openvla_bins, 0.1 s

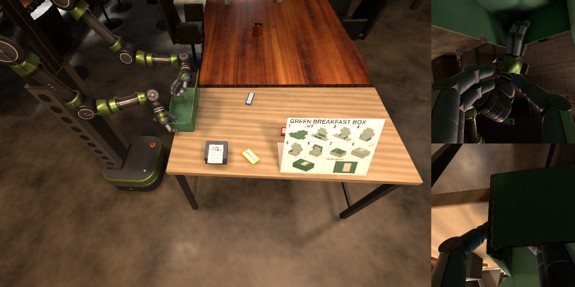R -241 -95 1284, 51 51 69, 9 -83 55, 4, tips 0 -12 143, 12 9 143, -12 9 145. L -240 -302 1266, -42 90 -6, 75 31 -59, 22, tips 0 19 145, 12 -21 146, -12 -19 147. Base. Camera 1817, -7 -56 -82

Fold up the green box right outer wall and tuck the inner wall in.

128 128 128 128 128 128 0 128 128 128 128 128 128 128 128 128 127 130 123 130 143 129 27 128 127 128 128 129 128 128 129 128 128 128 128
